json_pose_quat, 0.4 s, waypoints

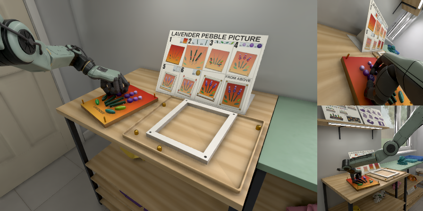R 660 100 21, 7 -21 -98, 25 -94 22, 10, tips 21 37 127, 23 77 131, 8 54 76, -13 52 67. Base. Camera 50 -395 416, 77 37 -52, 40 -91 -6
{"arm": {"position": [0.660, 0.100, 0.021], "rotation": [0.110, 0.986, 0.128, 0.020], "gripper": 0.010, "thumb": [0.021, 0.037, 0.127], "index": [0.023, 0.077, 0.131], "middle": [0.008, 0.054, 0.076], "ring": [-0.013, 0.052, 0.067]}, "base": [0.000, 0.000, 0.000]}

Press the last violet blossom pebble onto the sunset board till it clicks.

{"arm": {"position": [0.660, 0.098, 0.026], "rotation": [0.111, 0.985, 0.129, 0.016], "gripper": 0.000, "thumb": [0.022, 0.046, 0.124], "index": [0.026, 0.065, 0.127]}}
